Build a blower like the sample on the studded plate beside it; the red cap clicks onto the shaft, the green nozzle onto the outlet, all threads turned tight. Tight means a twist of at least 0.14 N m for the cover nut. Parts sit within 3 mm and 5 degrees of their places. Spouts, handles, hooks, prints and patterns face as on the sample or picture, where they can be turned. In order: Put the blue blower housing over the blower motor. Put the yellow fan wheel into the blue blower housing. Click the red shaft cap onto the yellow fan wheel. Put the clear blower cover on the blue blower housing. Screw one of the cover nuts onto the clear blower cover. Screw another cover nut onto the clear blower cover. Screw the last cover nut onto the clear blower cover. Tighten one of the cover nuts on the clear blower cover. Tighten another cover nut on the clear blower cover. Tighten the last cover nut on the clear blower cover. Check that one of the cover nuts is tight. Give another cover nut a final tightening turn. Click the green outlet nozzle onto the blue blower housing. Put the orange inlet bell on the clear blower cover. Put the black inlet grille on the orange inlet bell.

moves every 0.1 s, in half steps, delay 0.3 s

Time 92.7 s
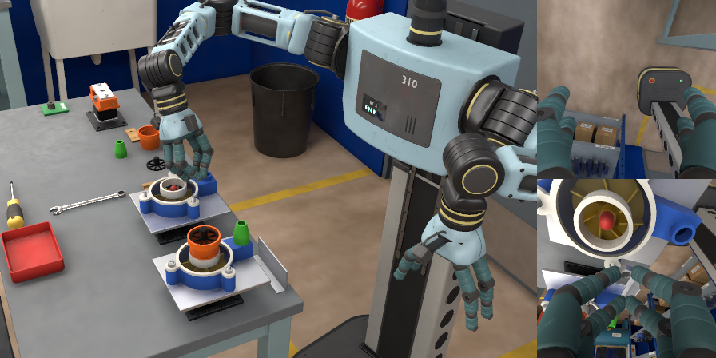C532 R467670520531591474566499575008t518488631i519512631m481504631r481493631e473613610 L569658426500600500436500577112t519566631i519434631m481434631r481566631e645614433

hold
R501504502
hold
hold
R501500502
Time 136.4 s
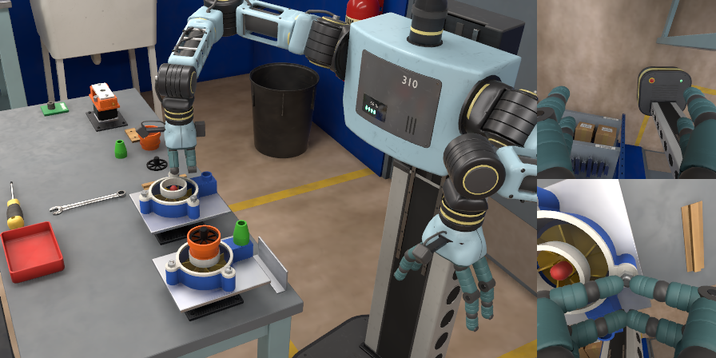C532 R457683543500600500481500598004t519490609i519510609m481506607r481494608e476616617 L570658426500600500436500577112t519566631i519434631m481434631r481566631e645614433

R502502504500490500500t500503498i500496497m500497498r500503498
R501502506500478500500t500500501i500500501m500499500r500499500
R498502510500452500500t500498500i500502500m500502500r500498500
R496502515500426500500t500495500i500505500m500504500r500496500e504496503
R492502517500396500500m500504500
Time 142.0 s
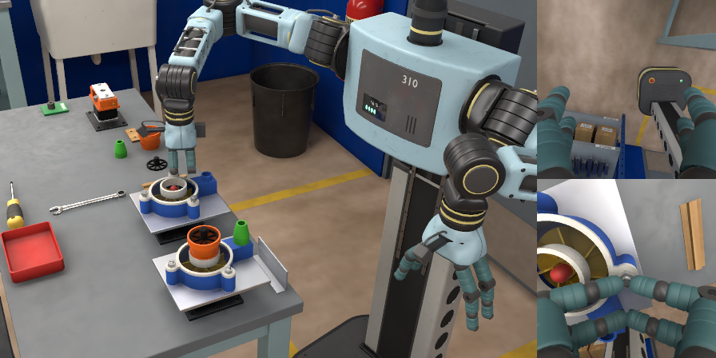C532 R457683543499600500483500599004t519490609i519510609m481506607r481494607e476615616 L570658426500600500436500577112t519566631i519434631m481434631r481566631e645614433

R495502513500426500500t500495500i500505500m500504500r500496500
R492500517500398500500
R490500516500378500500i500503500e504500509
R485498516500368500500t500500501m500504500r500496500e504496503
R484498512500362500500m500504501r500496501
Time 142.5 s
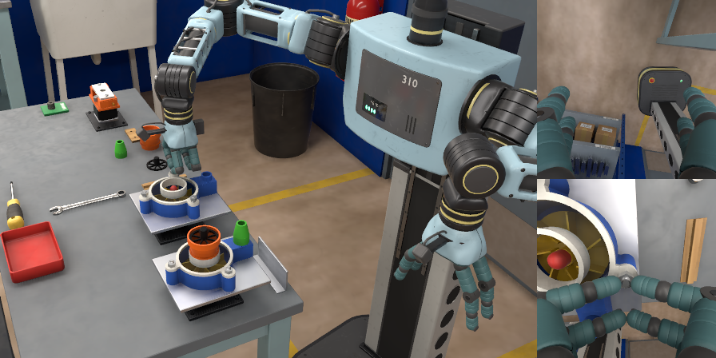C532 R456684544500600500455500589010t519487609i519513609m481508608r481491608e477616617 L570658426500600500436500577112t519566631i519434631m481434631r481566631e645614433

R482498508500362500500
R480498505500362500500m500502501
R480500500500360500500
R480500496500360500500e492496488
R482500491500360500500e491494485
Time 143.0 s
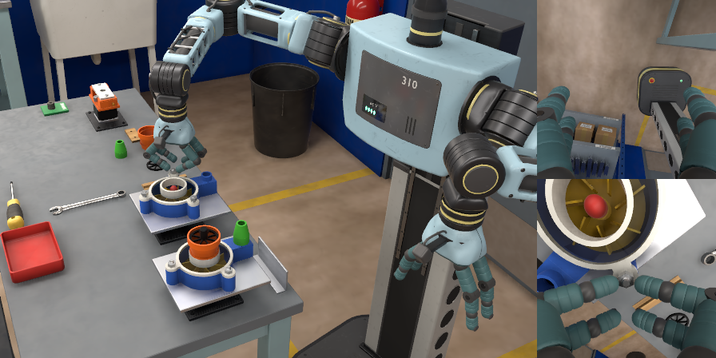C532 R453684547500600500401500513013t519486609i519515609m481513608r481487609e478616619 L570658426500600500436500577112t519566631i519434631m481434631r481566631e645614433

R485500487500362500500m500501500e490488478
R488500484498362501500
R490498483498362501500
R495498480500360500500
R500498480500362500500
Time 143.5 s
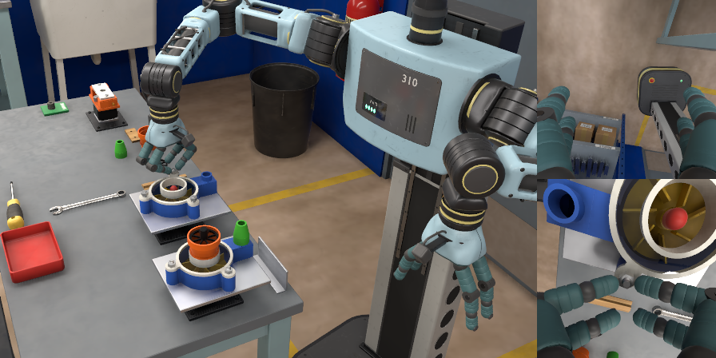C532 R449684545501600501437501423013t519486609i519515609m481514609r481486609e476615616 L569658426500600500436500577112t519566631i519434631m481434631r481566631e645614433

R503500483500374500500e492494484
R506498484498392501500
R505500491500430500500
R505500496500464500500
hold
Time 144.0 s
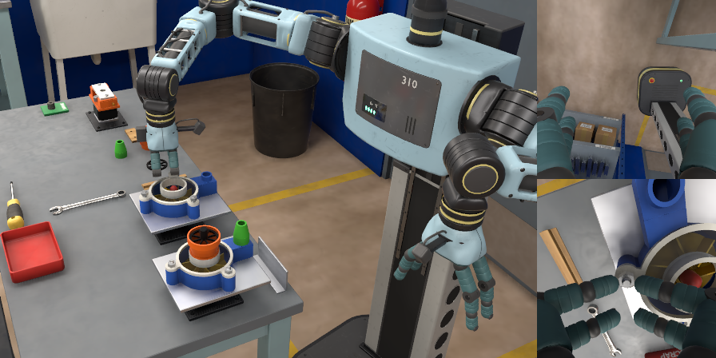C532 R448684541500600500529500404013t519486609i519515609m481514609r481486609e474615612 L569658426500600500436500577112t519566631i519434631m481434631r481566631e645614433

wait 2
R501498502
Rt500505499i500496500m500495500r500505500
hold
R501500502500502500500t500505499i500496500m500495500
R501500502500506500500t500499500i500496500m500495500r500505500
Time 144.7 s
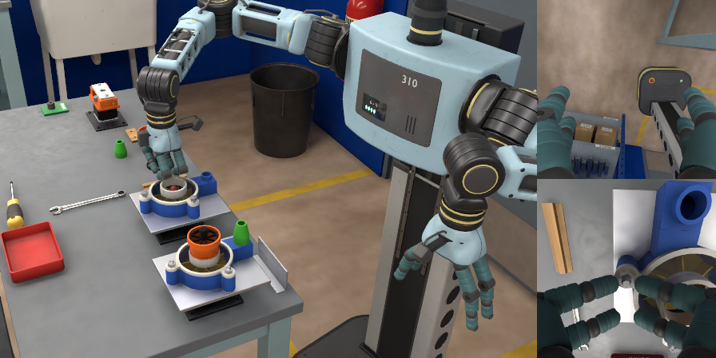C532 R448684540500600500550500413013t519486609i519515609m481514609r481486609e474614611 L570658426500600500436500577112t519566631i519434631m481434631r481566631e645614433

R500500504500524500500i500501500m500495500r500505500
R500502509500552500500m500495500
R499502516500586500500t500502499i500498499m500499498r500501498
R499500521501612502500t500504499i500496498m500498497r500502497
R501500522501628502500e508500516
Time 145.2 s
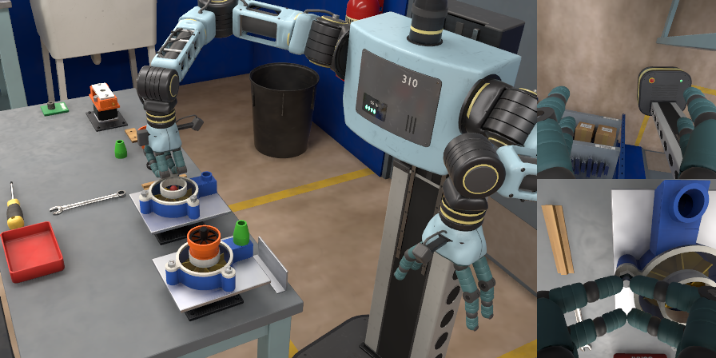C532 R448684540500600500546500411005t519489609i519510609m481507609r481493609e474614611 L570658426500600500436500577112t519566631i519434631m481434631r481566631e645614433

R506500522501636502500i500496498e508500518
R510502522500640500500t500503499i500495498m500497498r500503498e509502520
R514502520500642500500t500503498i500494497e510504522
R517502517500642500500t500504497m500496497r500504497e510500517
R519502513500642500500i500493496m500495497r500505497
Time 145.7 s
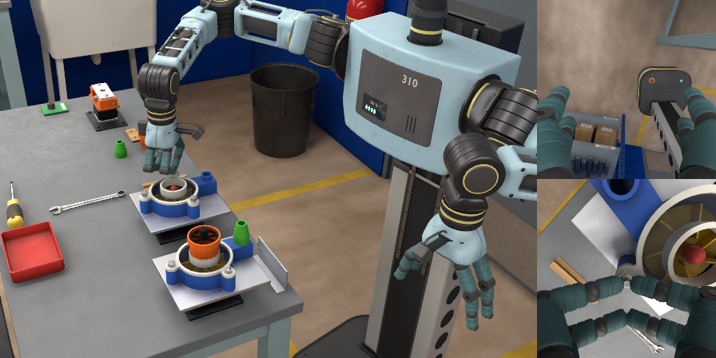C532 R448684544500600501470501404004t519490609i519511608m481507608r481494608e475615614 L570658426500600500436500577112t519566631i519434631m481434631r481566631e645614433

R522502510500640500500
R522502505500640500500t500505497i500492495m500494496r500505496
R522502501500640500500
R522502496502642499500
R521502492502642499500e496492491
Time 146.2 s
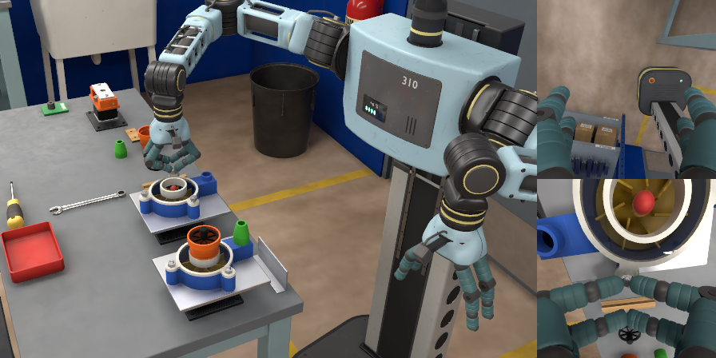C532 R451684547500600500403500476004t519490608i519510608m481506608r481494608e477616618 L570658426500600500436500577112t519566631i519434631m481434631r481566631e645614433

R519502489502640499500
R516502486500634500500
R511502486500620500500
R508502489500592500500
R505502496500554500500
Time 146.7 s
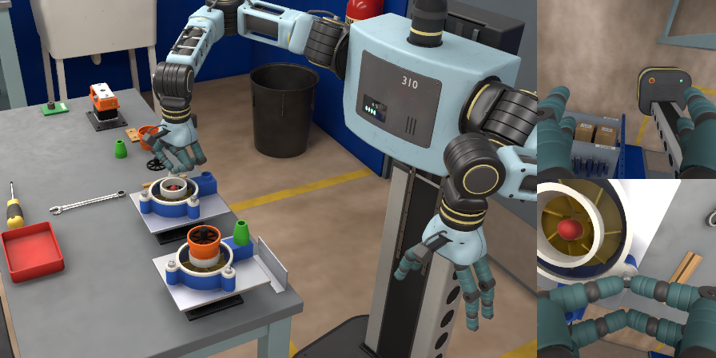C532 R456684545500600500430500571004t519490609i519510609m481506608r481494607e477615618 L570658426500600500436500577112t519566631i519434631m481434631r481566631e645614433

hold
hold
hold
hold
R502502504500490500500t500504498i500494496m500496497r500504497
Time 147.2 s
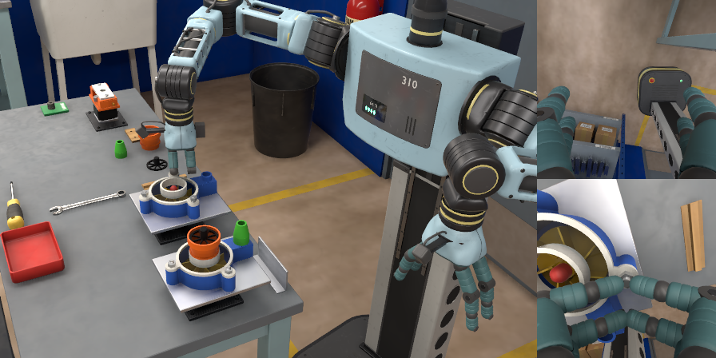C532 R457684543500600500482500598004t519490609i519510608m481506608r481494607e476615616 L570658426500600500436500577112t519566631i519434631m481434631r481566631e645614433

R501500506500478500500t500501499i500498499m500499499r500501499
R501500511500452500500t500499500i500501500m500501500r500499500
R498500514499426498500t500496500i500504500m500503500r500497500
R492500517499398498500t500495500i500505500m500504500r500496500e504500509
R488500517500378500500e504500509
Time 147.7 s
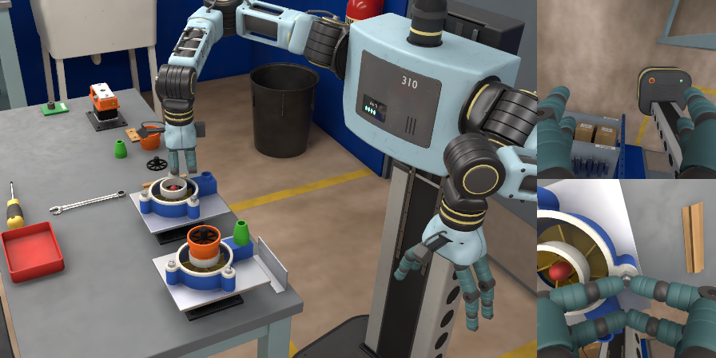C532 R457684543500600500476500597004t519490608i519510608m481506608r481494608e476615617 L570658426500600500436500577112t519566631i519434631m481434631r481566631e645614433

R485500516500368500500t500499500i500501500m500505500r500495500e503498505
R484500512500364500500m500504501r500496501e502500504
R482500508500362500500t500500501i500500501e500500500
R480500505500360500500m500502501r500498501e497498493
R479498499500360500500e494494487
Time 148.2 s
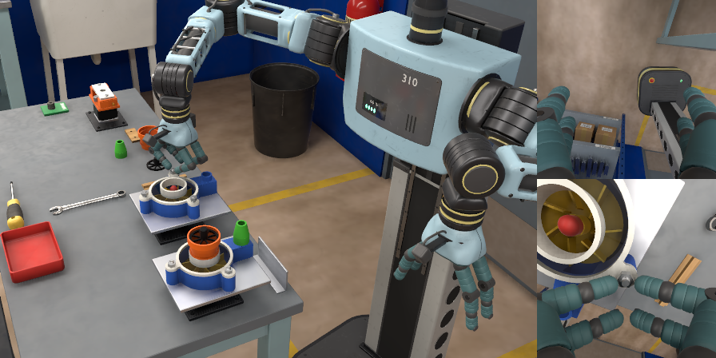C532 R455684546500600500414500551013t519486608i519515608m481512608r481489608e477616619 L569658426500600500436500577112t519566631i519434631m481434631r481566631e645614433

R480498494500360500500
R482498491498362501500
R483498488498362501500
R489500485500362500500
R492500482500360500500e488490475
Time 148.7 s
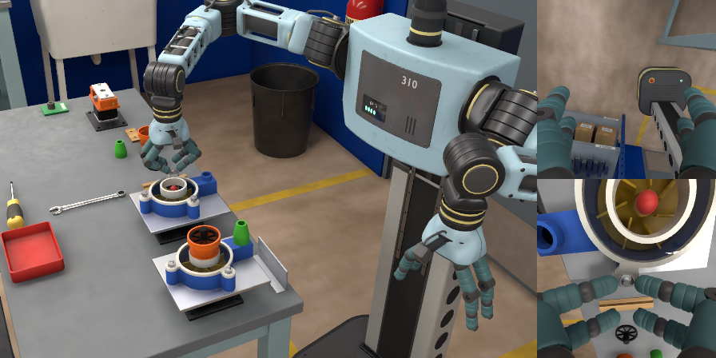C532 R450684546501600500411501454013t519485609i519515609m481514609r481486609e477615617 L570658426500600500436500577112t519566631i519434631m481434631r481566631e645614433

R495500480500360500500
R499498478498362501500
R503498483498374501500
R507498486500394500500
R505498491500430500500
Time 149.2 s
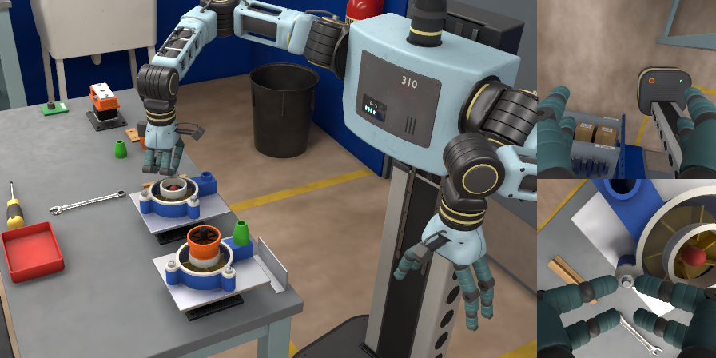C532 R448684543500600500492500400013t519485609i519515609m481514609r481486609e475614613 L569658426500600500436500577112t519566631i519434631m481434631r481566631e645614433

R503500496500464500500
R502500499
hold
hold
hold
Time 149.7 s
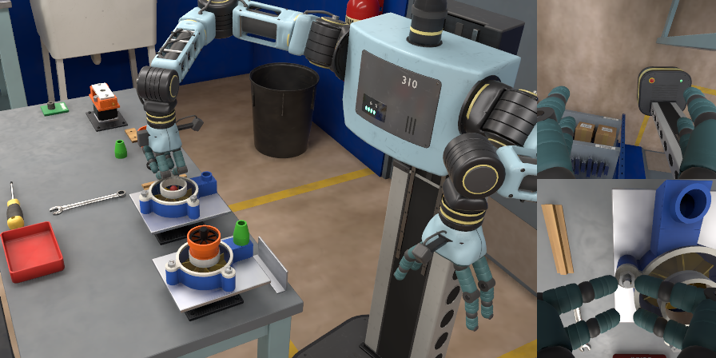C532 R448684540500600500549500413013t519485609i519515609m481514609r481486609e474615611 L570658426500600500436500577112t519566631i519434631m481434631r481566631e645614433

Rt500505500i500495500m500495500r500505500
hold
R501500502500504500500t500505500i500495500m500495500r500505500
R502500504500512500500t500500499i500500499m500495500r500505500
R499500507500538500500m500495500r500505500
R497502512500568500500t500501500i500499499m500500499r500500499e503496505
R497500517501600502500t500503499i500495498m500498498r500502498
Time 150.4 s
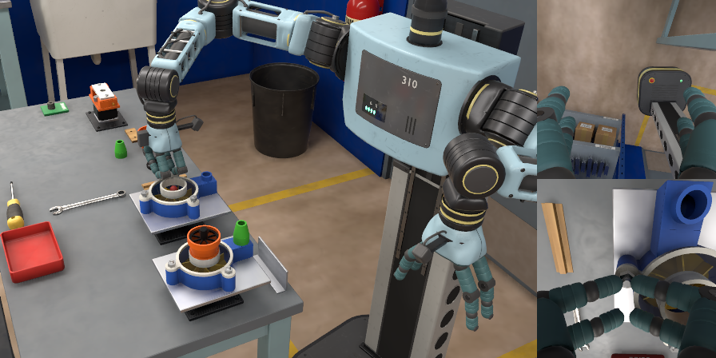C532 R448684540500600500549500413006t519489610i519511610m481510609r481490609e474615611 L570658426500600500436500577112t519566631i519434631m481434631r481566631e645614433

R501500522501622502500t500504499i500495498m500498497r500502497
R505502524500634500500
R508502523500638500500t500503498i500495498m500497498r500503498
R512502521500640500500t500504498i500494497m500497498e509504520
R517502518501640502500t500504497m500496497e509498515
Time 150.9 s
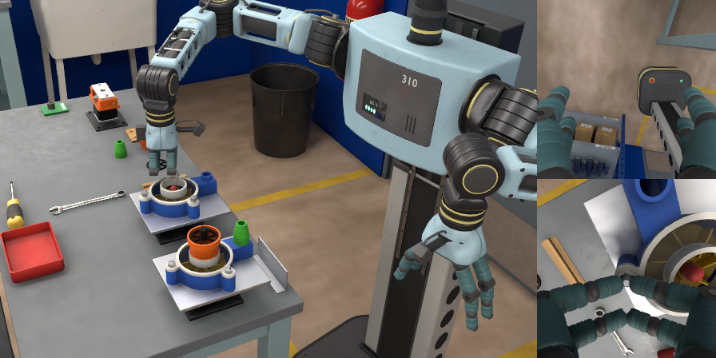C532 R448684542500600500500500400004t519490609i519510608m481507608r481493608e474614613 L569658426500600500436500577112t519566631i519434631m481434631r481566631e645614433

R520502515500642500500t500505497i500493496r500504497
R523502511500642500500
R523502507500642500500i500492495m500495497r500505497
R523502502502640499500
R523502498502640499500
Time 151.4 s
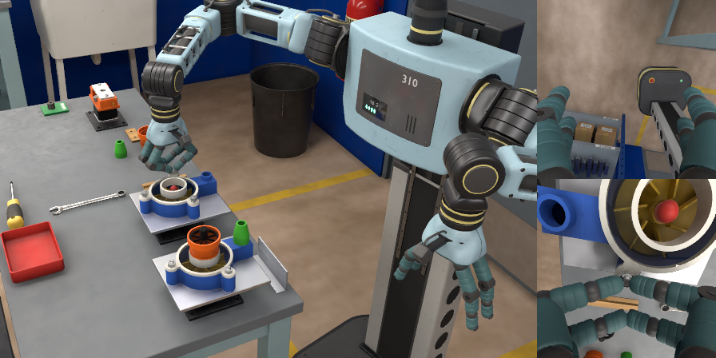C532 R450684546500600500415500448004t519490609i519510609m481506607r481494607e477615617 L570658426500600500436500577112t519566631i519434631m481434631r481566631e645614433

R521502492502640499500e497494493
R519502489500640500500e495490489
R516502486500638500500
R513502485500628500500
R509502487500610500500
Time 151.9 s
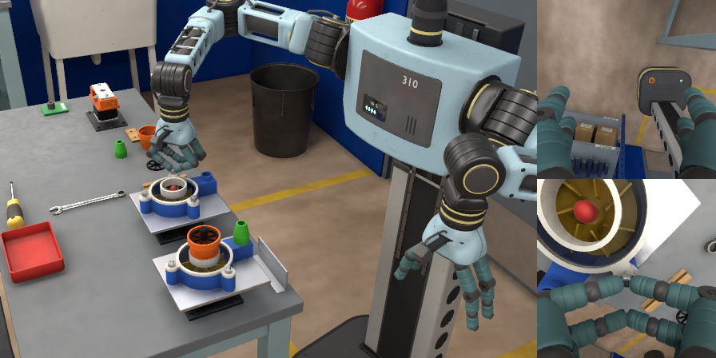C532 R455684547500600500411500546004t519490609i519510608m481506607r481494607e477616619 L570658426500600500436500577112t519566631i519434631m481434631r481566631e645614433

R505502491500572500500
R503502496
R502502499500514500500
hold
hold
